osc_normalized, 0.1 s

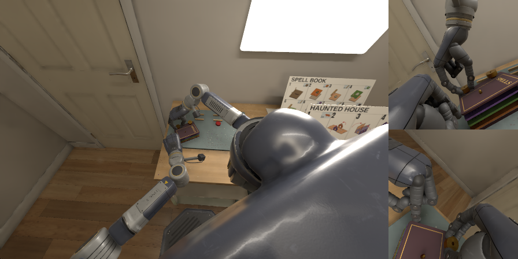R 494 -291 68, 0 0 -100, 56 83 0, 13, tips 14 34 123, 24 61 124, 6 64 125, -10 40 60, -21 40 54. L 439 -237 55, 54 -37 -76, -73 24 -63, 0, tips 21 -44 80, 18 -46 124, 6 -43 74, -10 -40 66, -22 -39 60. Base. Head -41 52. Camera 90 -52 627, 46 -41 -79, -66 -75 0

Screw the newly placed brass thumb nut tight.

[0.000, 0.000, 0.000, 0.000, 0.000, 0.000, 1.00, 0.000, 0.000, 0.000, 0.000, 0.000, 0.000, 0.000, 0.000, 0.000, 0.000, 0.000, -0.006, -0.001, 0.007, -0.005, 0.000, 0.000, 0.000, 0.000, 0.000, 0.000, 1.00, 0.000, 0.000, 0.000, 0.000, 0.000, 0.000, 0.000, 0.000, 0.000, 0.000, 0.000, 0.000, 0.000, 0.000, 0.000, 0.000, 0.000, 0.000, 0.000, 0.000]
